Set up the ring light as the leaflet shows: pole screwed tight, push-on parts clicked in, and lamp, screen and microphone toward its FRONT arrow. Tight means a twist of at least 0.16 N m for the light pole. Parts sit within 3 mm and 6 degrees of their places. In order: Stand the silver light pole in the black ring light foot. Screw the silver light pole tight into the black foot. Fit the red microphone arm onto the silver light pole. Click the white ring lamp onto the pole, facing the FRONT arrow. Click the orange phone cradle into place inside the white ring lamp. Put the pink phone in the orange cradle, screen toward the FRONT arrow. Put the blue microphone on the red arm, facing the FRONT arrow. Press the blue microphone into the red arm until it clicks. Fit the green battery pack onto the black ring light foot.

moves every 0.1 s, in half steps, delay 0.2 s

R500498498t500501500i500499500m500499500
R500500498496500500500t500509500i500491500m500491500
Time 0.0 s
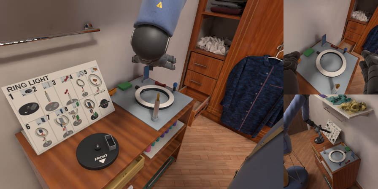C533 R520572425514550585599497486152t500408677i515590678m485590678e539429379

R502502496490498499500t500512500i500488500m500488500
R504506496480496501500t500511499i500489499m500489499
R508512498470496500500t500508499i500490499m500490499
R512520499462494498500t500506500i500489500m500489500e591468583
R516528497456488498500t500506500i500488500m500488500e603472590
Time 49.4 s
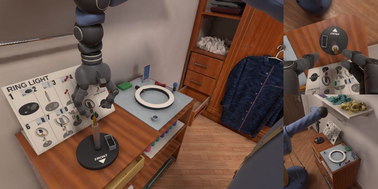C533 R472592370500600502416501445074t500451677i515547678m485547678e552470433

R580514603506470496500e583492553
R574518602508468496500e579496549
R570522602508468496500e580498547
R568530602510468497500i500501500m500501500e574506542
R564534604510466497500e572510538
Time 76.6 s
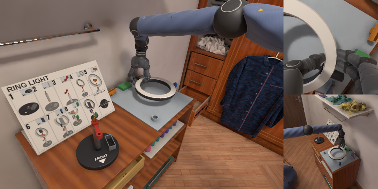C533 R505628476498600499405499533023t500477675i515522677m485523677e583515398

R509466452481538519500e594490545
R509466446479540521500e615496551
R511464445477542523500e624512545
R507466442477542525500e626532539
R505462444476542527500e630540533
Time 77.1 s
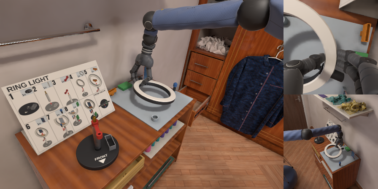C533 R507621465480597488421491561023t500477675i515522677m485523677e614511410

R505464440476542529500e639550524
R508466436476542531500e641564516
R506460432476544535500e646570504
R506456428476544537500e647570492
R506460422476546541500e643574484
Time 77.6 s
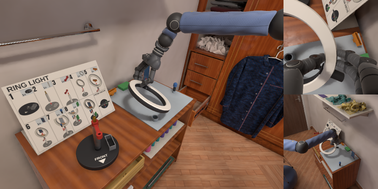C533 R507612450450585485454489588023t500477675i515522677m485523677e654524416

R507466416478546543500e642580474
R507464414479546547500e632578467
R505462412481544549500e614570464
R504468424484536543500e584558469
R503476442488526533500e556556473
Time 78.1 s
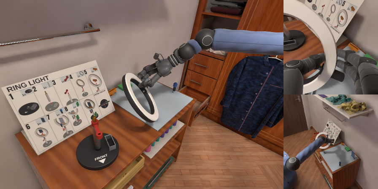C533 R508602430419559501499497600023t500477675i515522677m485523677e688541410

R501484454492520528500e540562474
R500484456493520526500e531558476
R501482448492522530500e525554477
R500478436494528536500e517568475
R498476426494532542500e500588472
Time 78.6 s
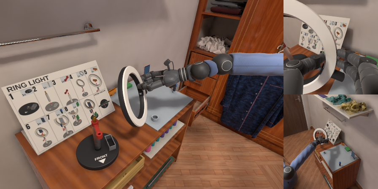C533 R509596416408536518522507597023t500477675i515522677m485523677e698555404

R496476426492532542500e478604469
R494478432492532540500e456618465
R490480435492530538500e436630458
R487482439490528535500e423634452
R485482443488526533500e411632445
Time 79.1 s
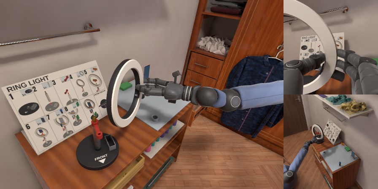C533 R508589399410507543543525587023t500477675i515522677m485524677e690582396

R481482445490526531500e401630436
R477482447488524529500e392626426
R473482448486524529500e386618419
R471482450486524527500e381608413
R469480450484522527500e377596407
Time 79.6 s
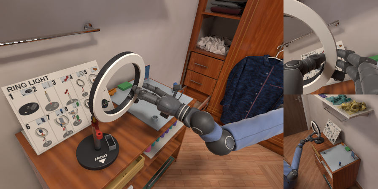C533 R505585387422490562551547572023t500477675i515522677m485524678e665614379

R463480452482520527500e375584405
R457480453478520527500t500534483i500474489e371568405
R452480455478520527500e369554402
R448480457477518525500e373544401
R442482461475514523500e382540393
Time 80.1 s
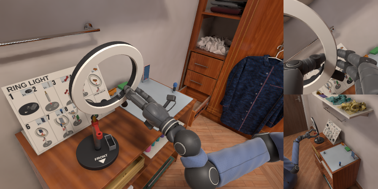C533 R496581376438486577550569552023t500477675i515522677m485524678e633634355

R438482466473510523500e388536384
R438488468471510522500e397532376
R444510471473508519500t500533483m500470487e423532367
R451530477479506515500e455532369
R471538486487504511500e488530395
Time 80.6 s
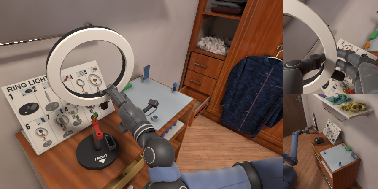C533 R483579368449494586540587530023t500477675i515522677m485524678e609642330

R486530491e510524428
R496514496e514514465
R498504496500498500500e509506490
hold
R500496498500500502500
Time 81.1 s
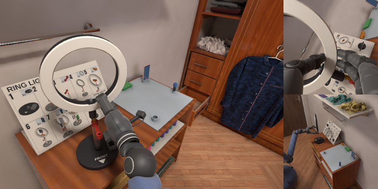C533 R477588366452500587534592519023t500477675i515522677m485524678e605648306

hold
hold
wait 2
R498496498
R496496500
R496496500
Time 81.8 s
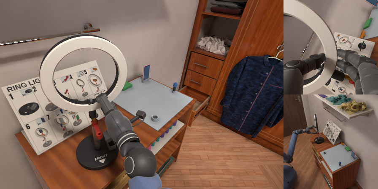C533 R476588366451500587533592519023t500477675i515522677m485524678e605648306

hold
hold
R502494500e499502490
R504494504498500500500e497506476
R506496506496502500500e496506470
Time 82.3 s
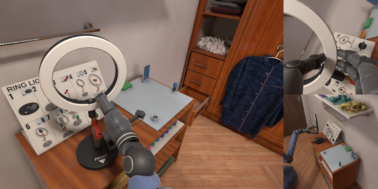C533 R476587366451500587533592519023t500477675i515522677m485524678e605649305

R506496506e496504470
R504496502
hold
hold
hold
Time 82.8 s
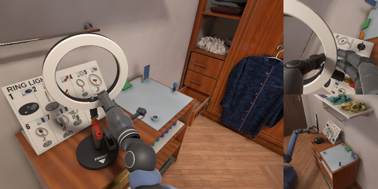C533 R477587368452502588534593517023t500477675i515522677m485524678e605650299

R500496494498498500500
R500496492498496500500
R502498492
R502504494500498502500e509506482
R500506496e507508476
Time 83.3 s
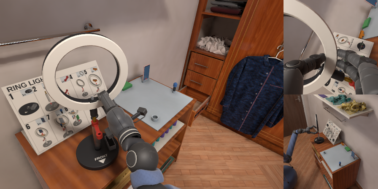C533 R477587367451503587534593517023t500477675i515522677m485524678e605650299

R498508496
R500506498500500500500
R500508498
R500508496
R500508496
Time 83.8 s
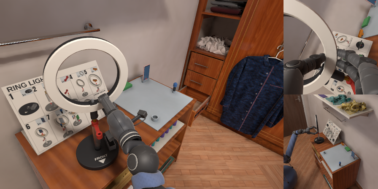C533 R477590367450503587534593516023t500477675i515522677m485524678e607651296

R500508496
R500508498
R500508498
R500508498
R500506496
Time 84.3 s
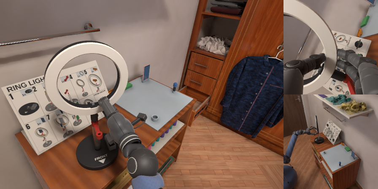C533 R477593367450503587534593517023t500477675i515522677m485524678e609652295

R500506496e505502486
R500508496e505504480
R500510496e505504488
R500512496e506502496
R498514496
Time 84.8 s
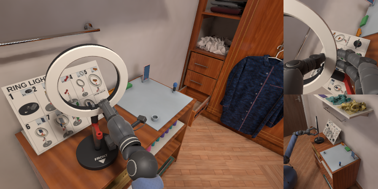C533 R477595367450502587533593517023t500477675i515522677m485523678e610653293

R498518496
R498520496
R498496498t500537481i500475489m500473488
R498494496
hold
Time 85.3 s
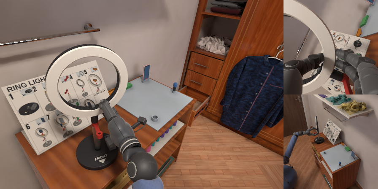C533 R477596367450502587533593517023t500475675i515520677m485521677e611653293

hold
hold
hold
Rt500537482m500471487
R500496496
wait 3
Rt500519493i500486495m500485495
Rt500499500i500499500m500499500
Rt500498500i500501500m500501500
Rt500498500i500502500m500502500
